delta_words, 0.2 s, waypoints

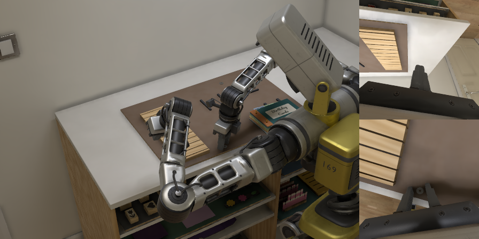R 97 1150 1425, -13 99 8, 53 0 85, 31. L -124 1003 1293, -39 80 46, -88 -19 -42, 0. Base. Camera 1172, -3 59 81, 100 5 0

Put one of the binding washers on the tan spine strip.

R down 2 cw 1 close 18 L right 0 tipaway 0 B500500500
